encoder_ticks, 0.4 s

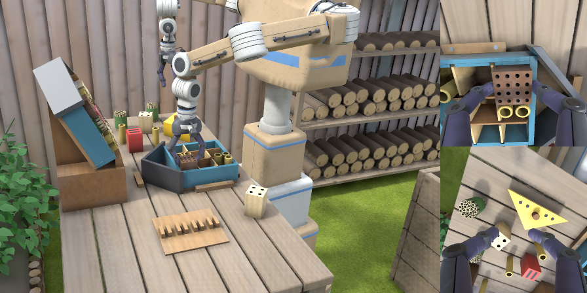R joints 106 54 -119 126 -72 -2 53, 303 -338 192, 0 -1 -100, -29 96 0, 42, tips 0 -29 146, 0 29 146. L joints 86 -1 -118 64 -63 7 -30, 424 103 94, 0 1 -100, 99 -14 0, 46, tips 0 31 146, 0 -32 146. Torso joints 609. Base. Camera 919 1174 715, -45 -78 -44, -88 48 4
3258,2662,694,3480,1229,2028,2647,42,0,-29,146,0,29,146,3022,2031,708,2776,1326,2129,1708,46,0,31,146,0,-32,146,609,0,0,2048

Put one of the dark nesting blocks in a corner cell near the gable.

3258,2662,694,3480,1229,2028,2647,41,0,-29,146,0,29,146,3010,2028,702,2765,1336,2123,1703,32,0,27,145,0,-26,145,610,0,0,2048
